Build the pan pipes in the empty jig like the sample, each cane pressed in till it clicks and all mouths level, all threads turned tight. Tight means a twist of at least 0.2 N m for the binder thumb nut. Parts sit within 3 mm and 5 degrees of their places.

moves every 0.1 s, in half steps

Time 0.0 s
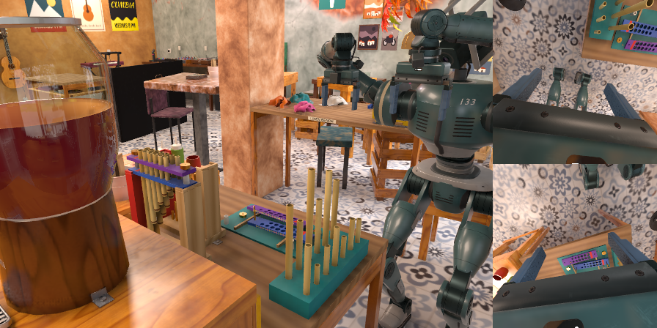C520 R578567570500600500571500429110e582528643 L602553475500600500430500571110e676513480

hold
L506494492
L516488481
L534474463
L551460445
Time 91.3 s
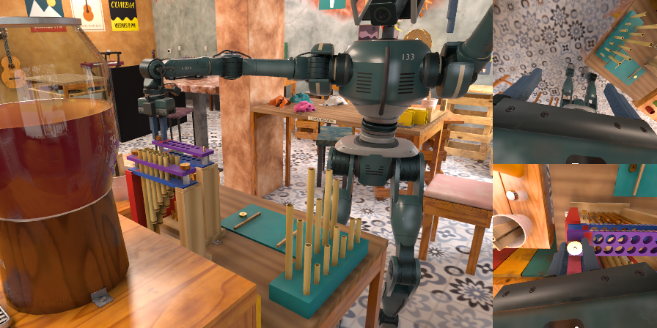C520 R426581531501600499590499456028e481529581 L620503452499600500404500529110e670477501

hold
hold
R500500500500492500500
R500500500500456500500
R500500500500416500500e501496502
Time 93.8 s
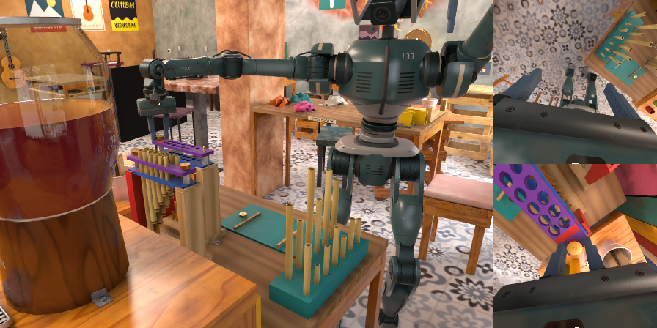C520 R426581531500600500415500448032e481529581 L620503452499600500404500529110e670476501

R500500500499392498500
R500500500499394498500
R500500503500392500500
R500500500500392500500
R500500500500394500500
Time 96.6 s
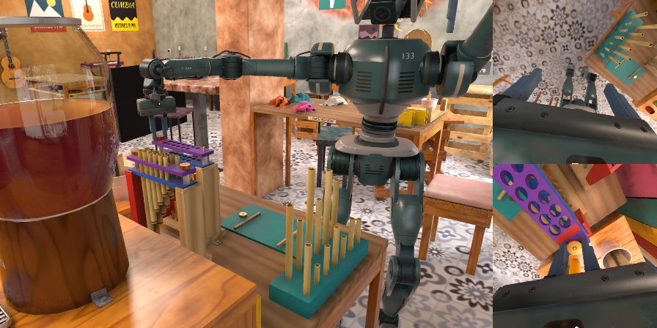C520 R426581531501600499410500456023e481529581 L620503452499600500404500529110e670476501

R500500500500614500500
R500500500500612500500
R500500500501612502500
R500500500501612502500
R500500500500614500500
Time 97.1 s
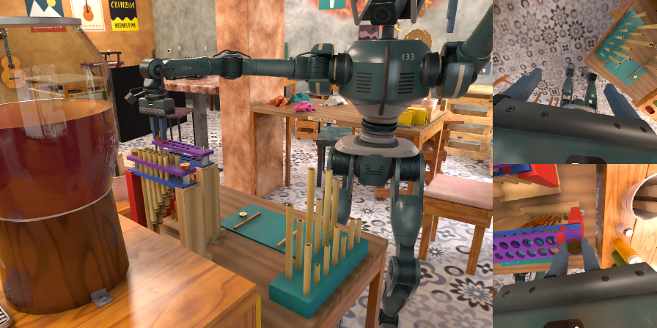C520 R426581531501600499422501562023e481529581 L620503452499600500404500529110e670477501

R498502501500614500500
R498500501500612500500
R498500501500612500500
R498500501501612502500
R498500501501614502500e501496502
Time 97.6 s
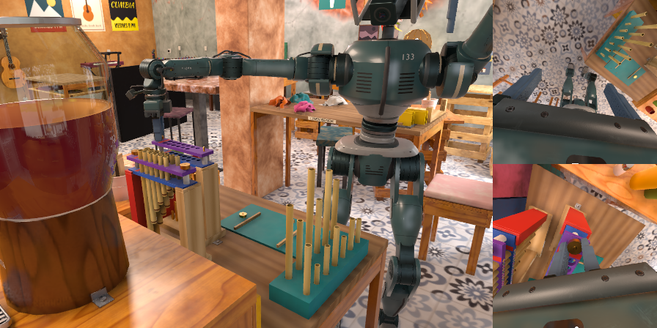C520 R426581531501600499513501599023e481530581 L620503452499600500404500529110e670477501

R498502501500614500500
R498502501500614500500
R500502503500614500500
R500502503500616500500
R500502500500616500500
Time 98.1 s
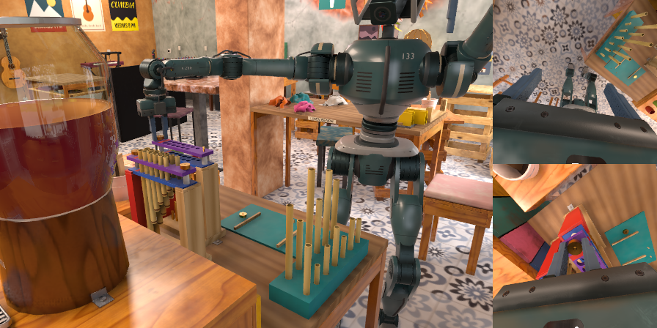C520 R426581531501600499591500541025e481530582 L620503452499600500404500529110e670476501

R500502500500616500500e499494498
R499500498500608500495
R499500498500570500495
R499500498500528500500
hold
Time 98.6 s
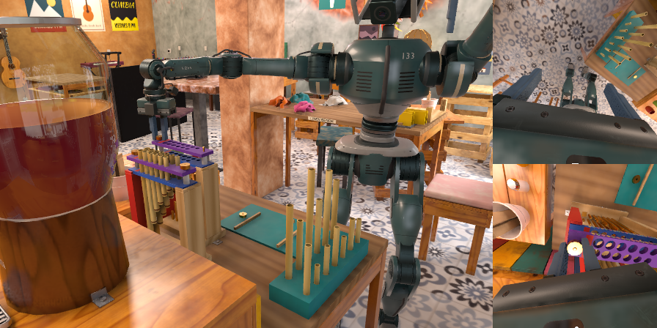C520 R426581531501600499596499471024e481529581 L620503452499600500404500529110e670476501

hold
hold
hold
R500500500500502500516
hold
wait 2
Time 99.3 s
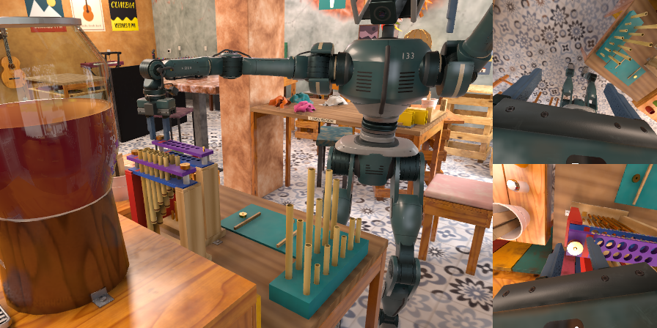C520 R426581531501600499595499470040e481529581 L620503452499600500404500529110e670476501

R500492500
R500478500
R509468499500492500500
R527464496500478500500
R545474495500460500500
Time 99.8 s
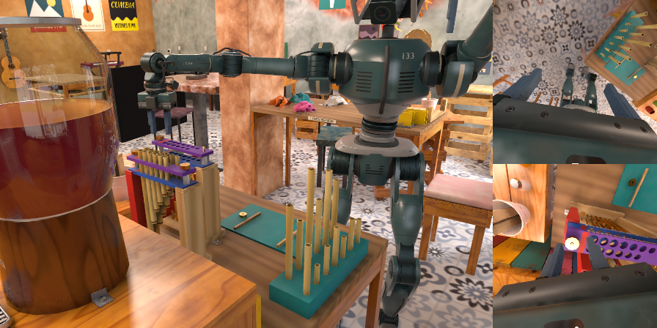C520 R428575531501600499597499476040e481528583 L620503452499600500404500529110e670476501

R564490494500442500500
R576506493500434500500
R580516492502432499500
R580522495500430497500
R580524495500428497500
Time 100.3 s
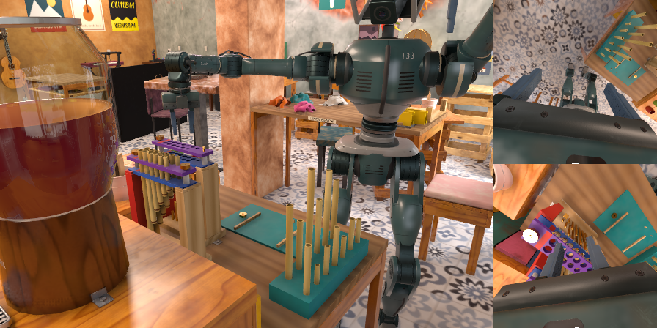C520 R447576529500600499594500534040e482531595 L620503452499600500404500529110e670476501

R578522496499430498500
R579524498500430500500
R579528500500430500500
R577534501500430497500
R577544501500430497500
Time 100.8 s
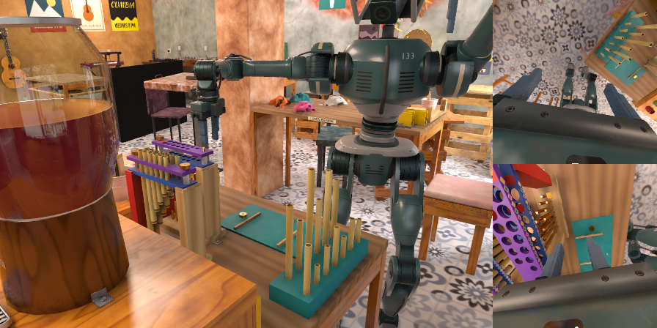C520 R468583529500600499554500584040e483534603 L620503452499600500404500529110e670476501

R576554503502432499500
R571568503500434500500
R564578504499442498500
R553590506499450498500
R542596504500460500500
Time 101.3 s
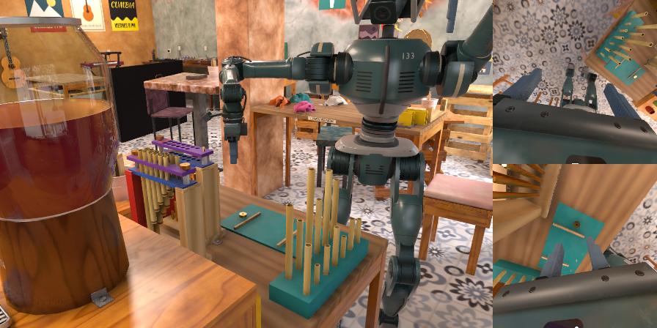C520 R486602530500600500500500600040e483535604 L620503452499600500404500529110e670476501

R530600504500472500500
R521604502500482500500
R508602501500490500500e493504459 Le500502500
R503600500e495508452
R499582498e497512461
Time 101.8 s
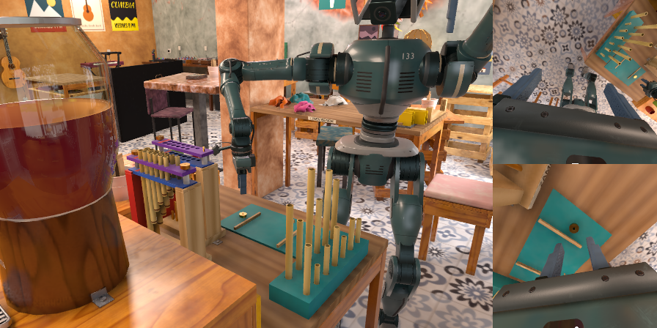C520 R491629530500600500484500599040e482537594 L620503452499600500404500529110e670476501

R502562503
R500532500
hold
R500502500
hold
hold
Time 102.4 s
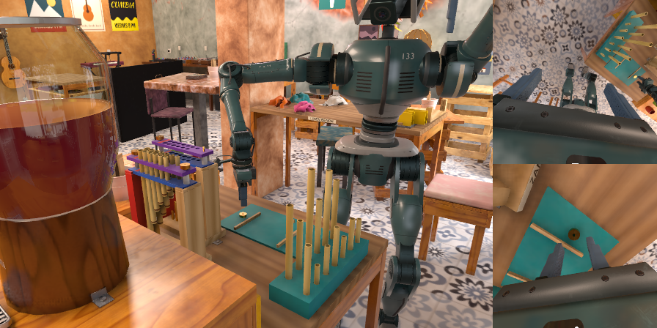C520 R491638530501600500485500599040e481539590 L620503452499600500404500529110e670476501

R499512498
R499528498
R499544498
R497552500
R499546498
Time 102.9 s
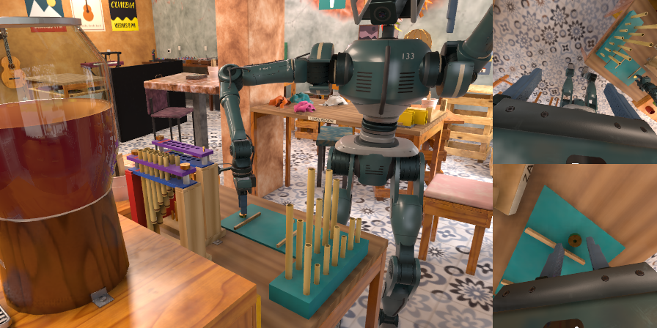C520 R491647530501600500485500599040e481541585 L620503452499600500404500529110e670476501

R500532500
R500516500
R500506500
hold
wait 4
R498498501
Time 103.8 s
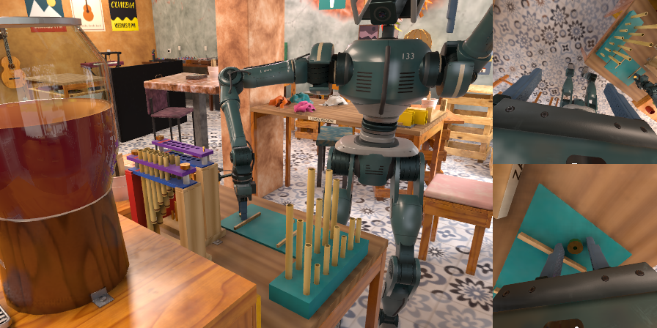C520 R491651530501600500485500599040e482543582 L620503452499600500404500529110e670476501

hold
hold
hold
R500500500500498500495
hold
hold
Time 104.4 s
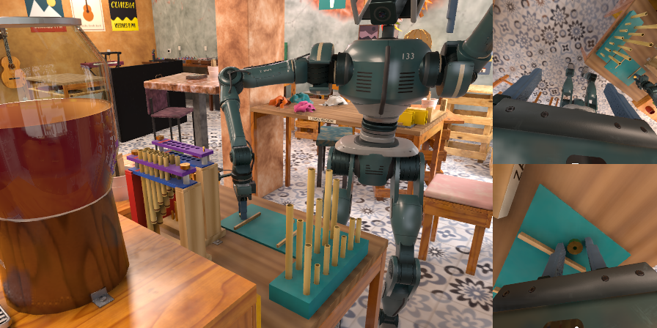C520 R491651530501600500484500599035e482543582 L620503452499600500404500529110e670476501

R500500500500502500495
hold
R500500500500500500495
hold
R500500500500500500495
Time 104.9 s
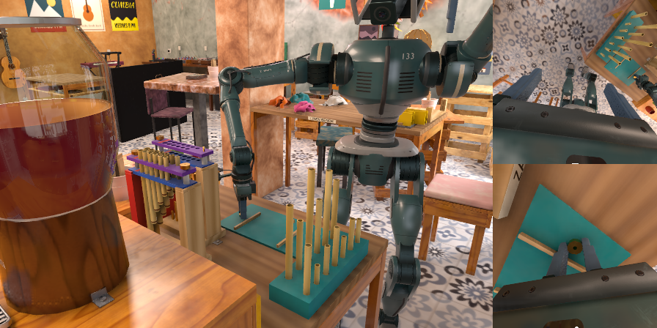C520 R491651530501600500485500599026e482543582 L620503452499600500404500529110e670476501

hold
hold
R500492500500500500505
R500478500
R500450500
R501422502
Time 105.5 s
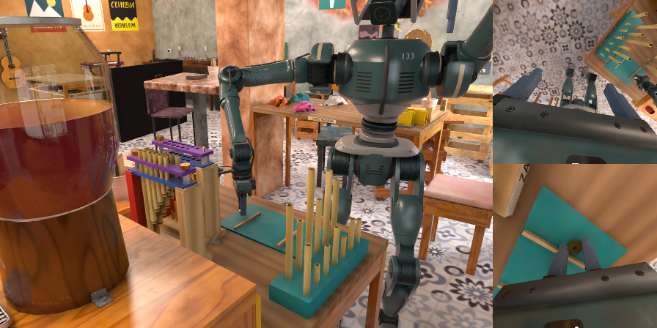C520 R491646530501600500485500599025e481541586 L620503452500600500404500529110e670476501

R500402500
R502392499500498500500
R499390496499492498500
R495390493500486497500
R491394491502474499500
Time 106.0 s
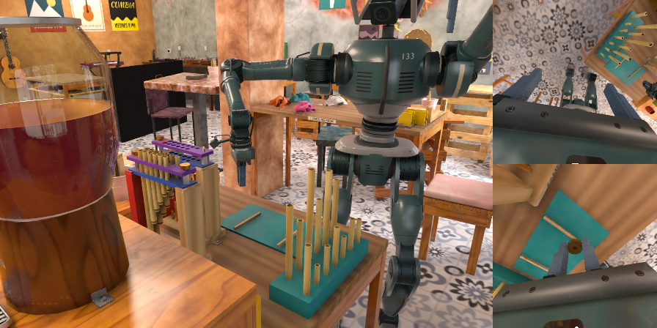C520 R490618529501600499479501598025e482536600 L620503452499600500404500529110e670476501

R487392485500460500500
R483400480500448500500
R478408476502436499500
R476424473502430499500
R476438473500428500500
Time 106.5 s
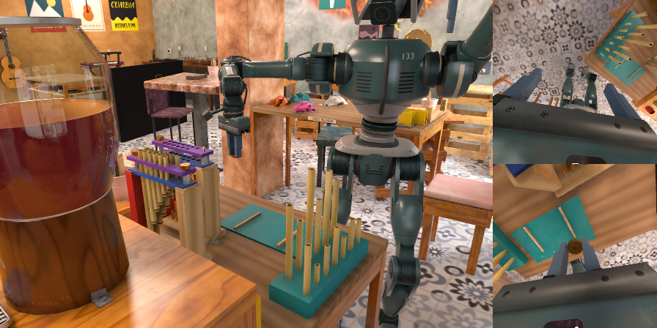C520 R486594525501600500440501580025e482534600 L620503452499600500404500529110e670476501

R476450473500428500500
R476458473500426500500
R476466473500426500500
R476472473500428500500
R476474473500428500500e500488473
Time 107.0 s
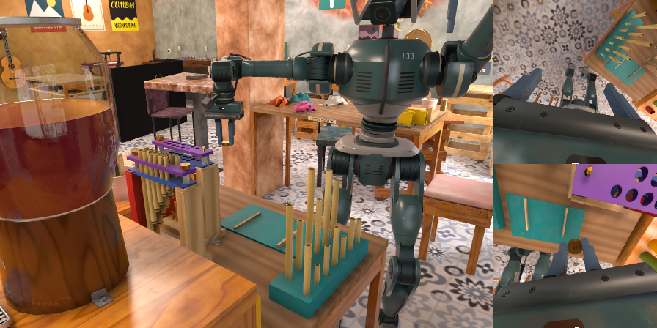C520 R480582518501600500403501526025e481532592 L620503452499600500404500529110e670476501

R476476473498426501500e500484476
R476476473498428501500
R477476475500428500500
R477476475500428500500
R476476473500426500500
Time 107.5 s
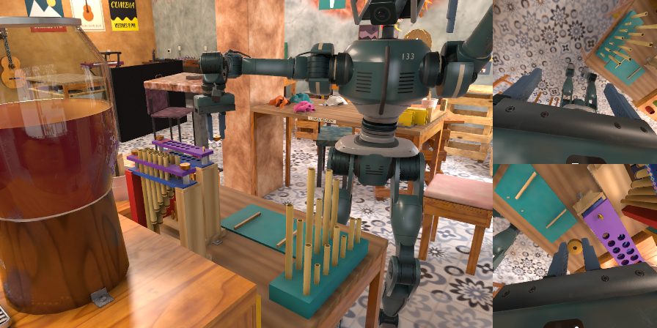C520 R473575510501600500411501455025e481529584 L620503452499600500404500529110e670476501

R476476473500428500500
R476476473500428500500
R477478475500428500500
R477482475498426501500
R477490475498428501500
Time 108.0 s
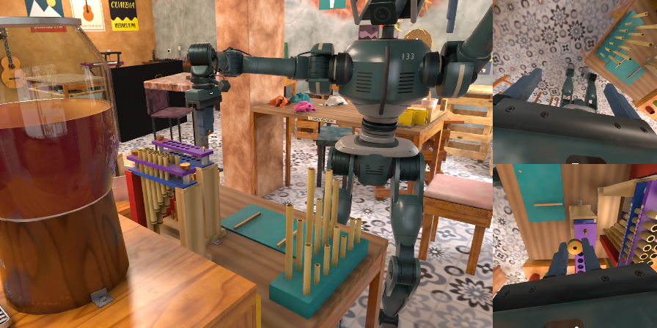C520 R466569503501600500458500409025e482527576 L620503452499600500404500529110e670476501

R480500475500434500500
R483510480501450502500
R489520488501468502500
R495522496500484500500e500498497
hold
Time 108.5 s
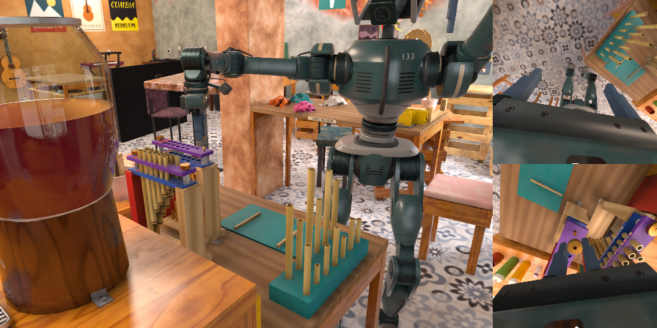C520 R463573499501600500496500400025e483527570 L620503452500600500404500529110e670476501

hold
hold
R504504499
R509510499
R510512497
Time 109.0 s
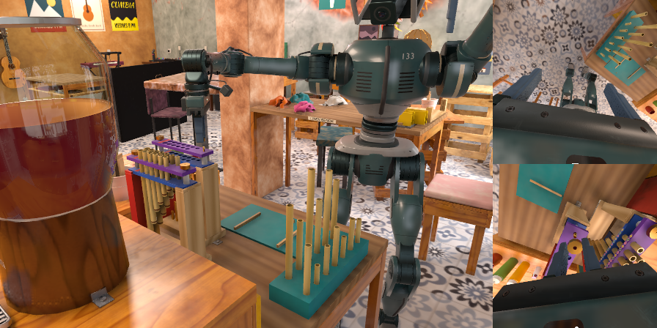C520 R463573499501600500496500400025e483527571 L620503452499600500404500529110e670476501

R510512497
R507516500
R501518502
R498520501
R500520500
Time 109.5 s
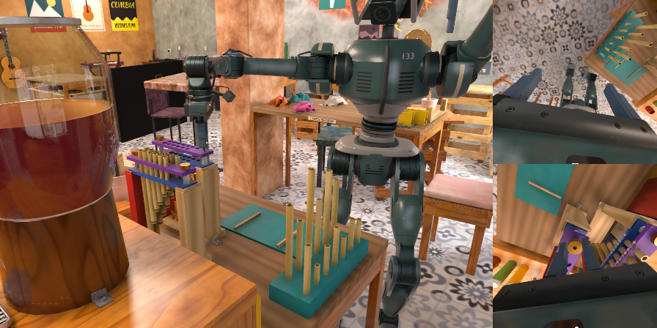C520 R465578498501600500496500400025e483528571 L620503452499600500404500529110e670476501

R500514500
hold
hold
hold
R498502501500544500500
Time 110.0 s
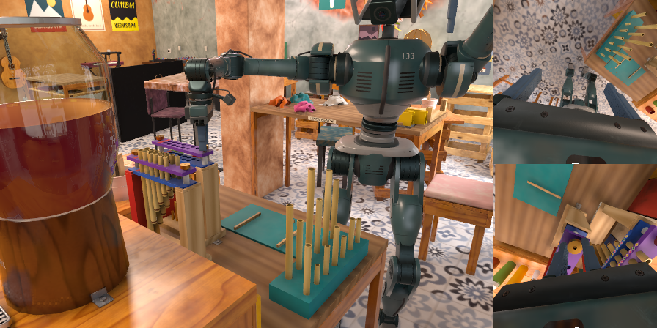C520 R465579498501600500496500400025e483529571 L620503452499600500404500529110e670476501

R498502501500590500500
R498502501500612500500
R498502501500612500500
R498502501500612500500
R498502501500614500500e500496500
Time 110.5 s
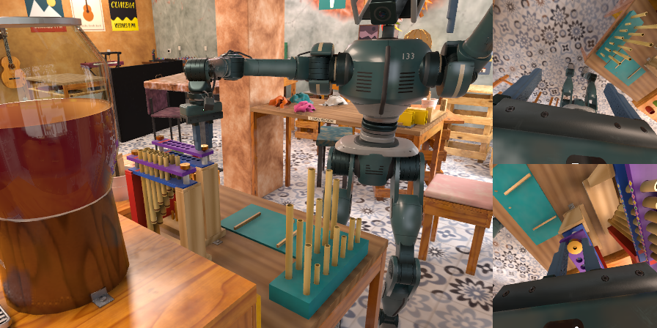C520 R465579498501600499412501452025e482529571 L620503452499600500404500529110e670476501

R498502501500614500500
R498502501500612500500
R498502501500612500500
R498502501500614500500
R501502502500614500500e500492500
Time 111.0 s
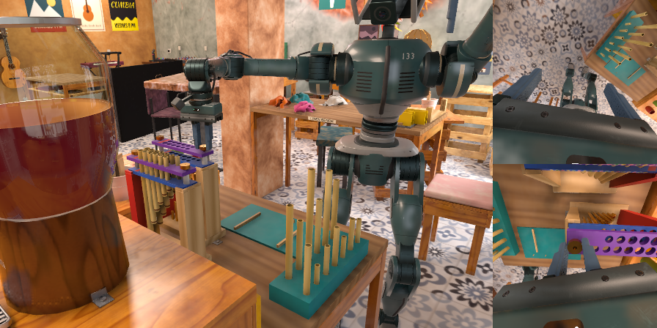C520 R465579498501600499414502550025e482529572 L620503452499600500404500529110e670476501

R501502502500614500500
R500502500500612500500
R500502500500612500500
R500502500500612500500
R500502500500612500500
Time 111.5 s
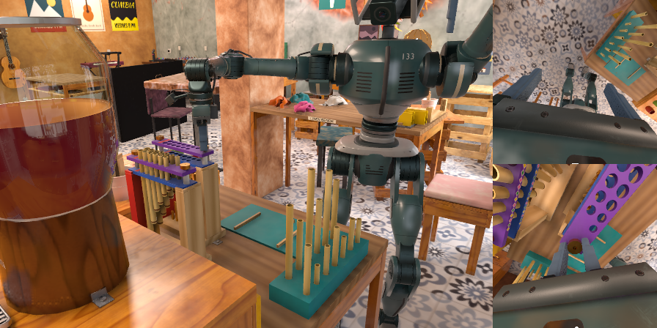C520 R465579499501600499498501600025e482528572 L620503452499600500404500529110e670476501

R500502500500612500500
R500502500500612500500e500496500
R500502500500614500500
R499502498500612500500
R499502498500612500500
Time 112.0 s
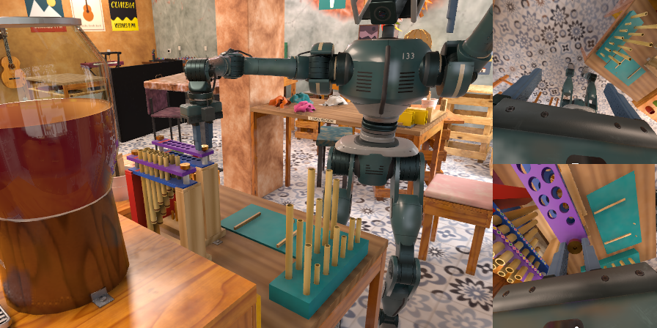C520 R465579499501600499584500554025e482528572 L620503452499600500404500529110e670476501

R499502498500604500500
R499502498500568500500
R499502498500526500500
hold
R500502500500500500500
hold
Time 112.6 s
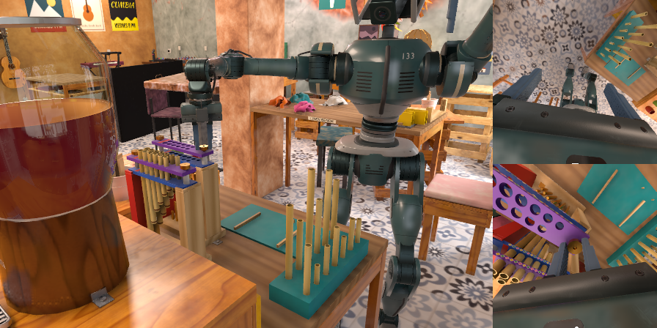C520 R465579499501600499599499516025e482528572 L620503452499600500404500529110e670476501

R500502500500500500510
R500502500500500500507
R500502500
hold
R500500500500492500500
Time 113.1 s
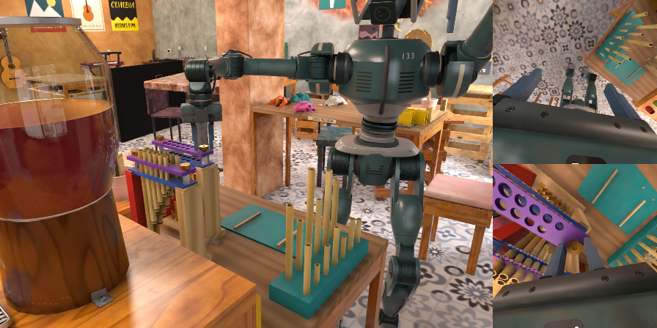C520 R465580499501600499599499516032e482528572 L620503452499600500404500529110e670476501

R500500500500456500500e500492497
R500500500500418500500
R500498500500396500500
R500500500500392500500
R500500500500394500500
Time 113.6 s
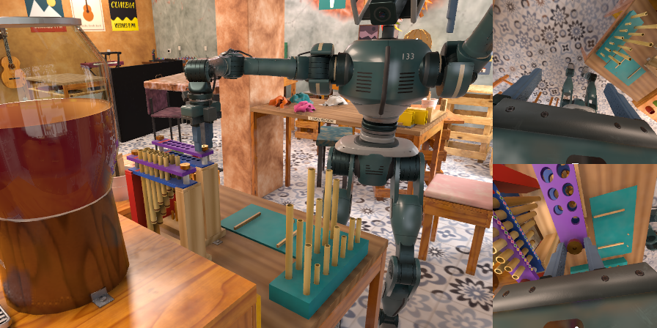C520 R465580498501600499558500582032e483528572 L620503452499600500404500529110e670476501

R500500500500394500500
R500498500500392500500
R500500500500392500500
R500500500500392500500e500494497
R500500500500392500500
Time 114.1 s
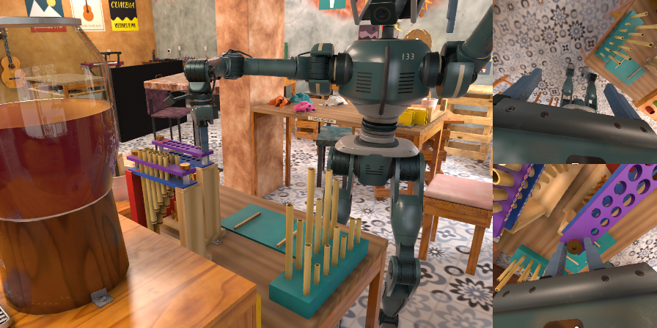C520 R465580499501600499473501596032e483528572 L620503452499600500404500529110e670476501

R500498500500392500500
R500500500500392500500
R500500500500392500500
R500500500500392500500
R500500500500394500500
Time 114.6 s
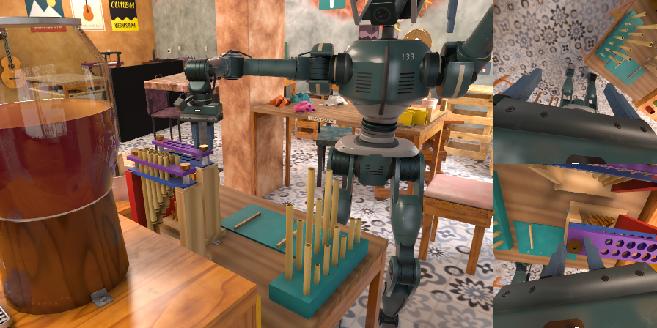C520 R465580499501600500402501522032e483529572 L620503452499600500404500529110e670477501

R500500500500394500500
R500500500500392500500e500496500
R500500500502392499500
R500500500500392500500
R500500500500394500500
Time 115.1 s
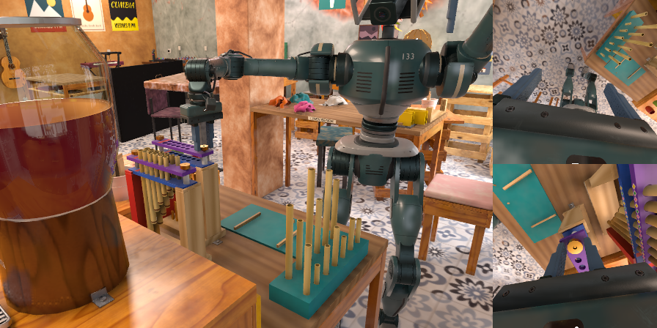C520 R465580499501600500428500431032e483529571 L620503452499600500404500529110e670476501

R500500500500394500500
R500500500502392499500
R500500500502392499500
R500500500500394500500e500494500
R500500500500392500500
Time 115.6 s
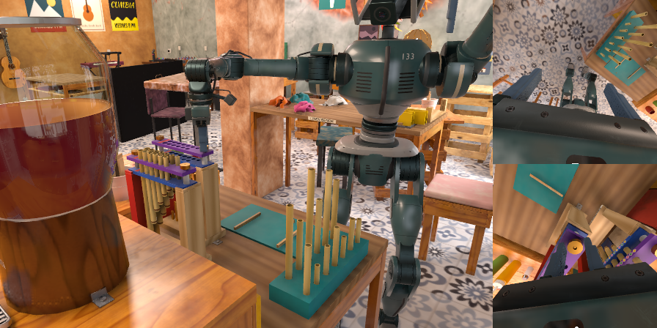C520 R465580499500600500517500401032e483529571 L620503452499600500404500529110e670476501

R500498500500392500500
R500500500500392500500
R500500500500400500500
R500500500502436499500
R500500500502474499500
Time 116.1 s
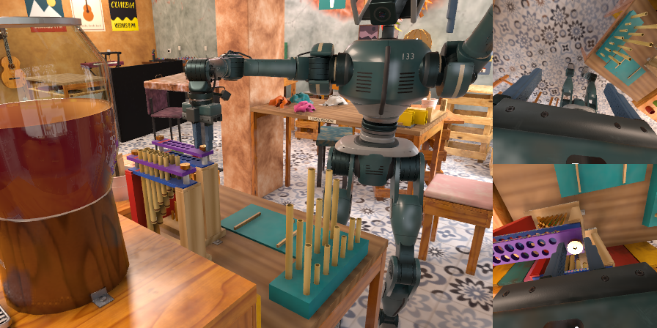C520 R465579499501600500581499441032e482529572 L620503452499600500404500529110e670476501

R500500500500496500500
hold
hold
R500500500500500500495
hold
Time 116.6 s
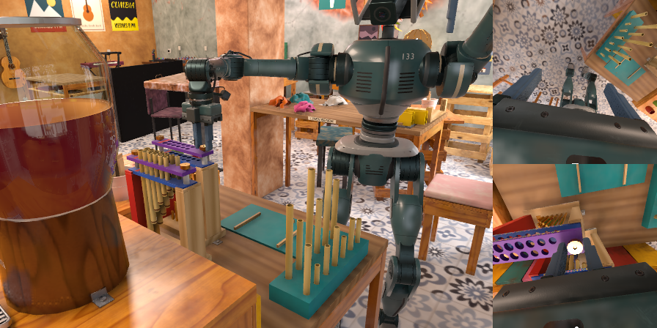C520 R465579499501600499581499442027e482529572 L620503452499600500404500529110e670476501

R500500500500500500495
R500500500500500500495
hold
hold
R500500500500508500495
R500500500500544500500
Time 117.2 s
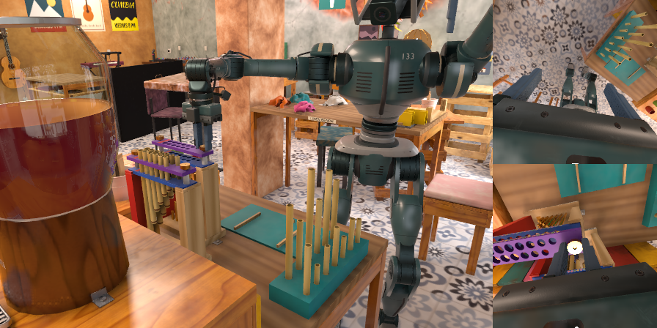C520 R465579499501600499580499440025e482529572 L620503452499600500404500529110e670476501

R500500500500584500500
R500500500500604500500e501492502
R500500500500606500500
R498500501500608500500
R498500501500608500500
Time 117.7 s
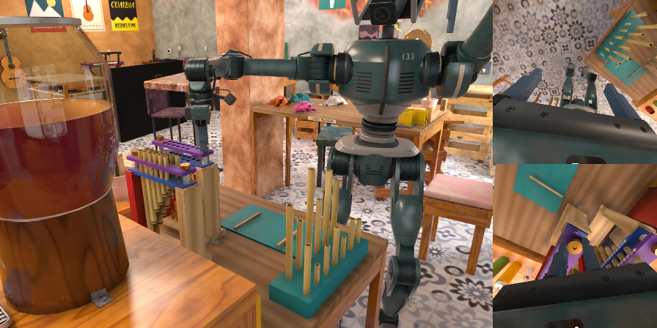C520 R465579498501600500496500400025e483529571 L620503452499600500404500529110e670476501

R498500501500608500500
R498500501501608502500
R498500501501608502500
R498500501500608500500
R498500501500608500500e501496504
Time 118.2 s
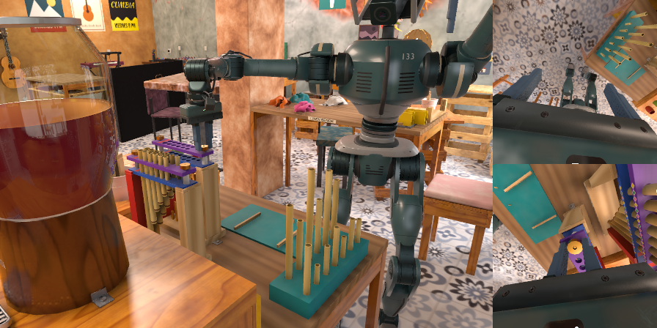C520 R465580498502600500415501448025e483529571 L620503452499600500404500529110e670476501

R498500501501608502500
R498500501501608502500
R498502501501608502500
R498500501500608500500
R498500501500608500500e501494504
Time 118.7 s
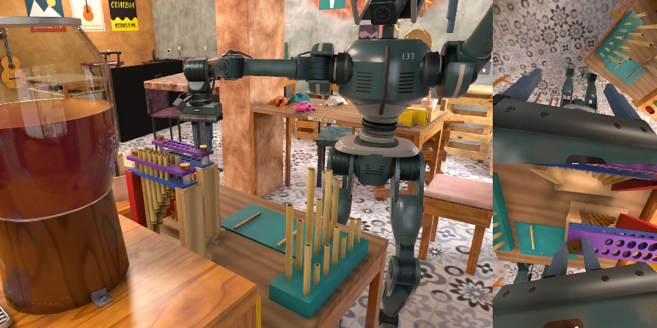C520 R465580498502600499409502542025e483529571 L620503452499600500404500529110e670476501

R500500500501608502500
R500500500501608502500
R500500500501608502500
R500502500501608502500
R500502500501608502500
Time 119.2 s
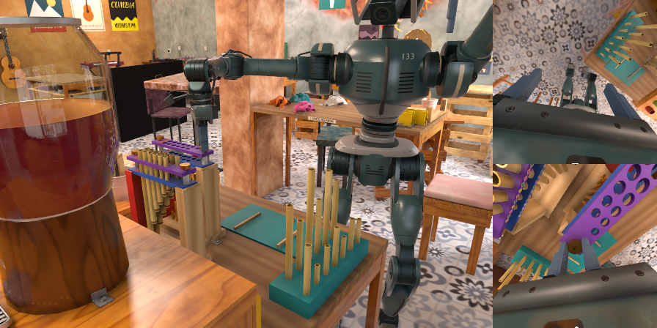C520 R465580499501600499484501599025e483528571 L620503452499600500404500529110e670476501

R500502500500608500500e500496500
R500502500500608500500
R500502500500608500500
R500502500500608500500
R500502500500608500500
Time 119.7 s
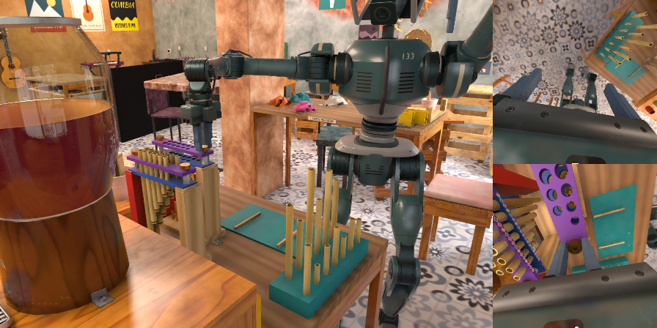C520 R465580499501600499573500568025e483528572 L620503452499600500404500529110e670476501

R500502500500608500500e500496500
R499502498500602500500
R499502498500564500500
hold
hold
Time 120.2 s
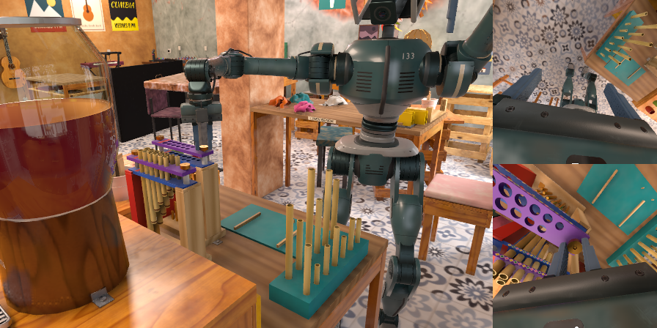C520 R465580499501600499599499516025e483528572 L620503452499600500404500529110e670476501

hold
R500502500500500500510
R500502500500500500507
R500500500
hold
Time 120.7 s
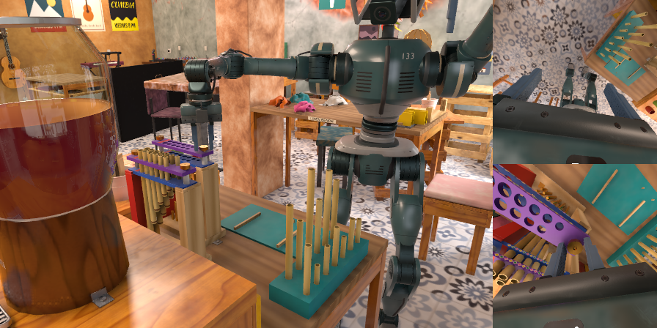C520 R465580499501600499599499516032e483528572 L620503452499600500404500529110e670476501

R500498500500476500500
R500500500500434500500
R500500500500404500500
R500500500500394500500
R500500500500394500500
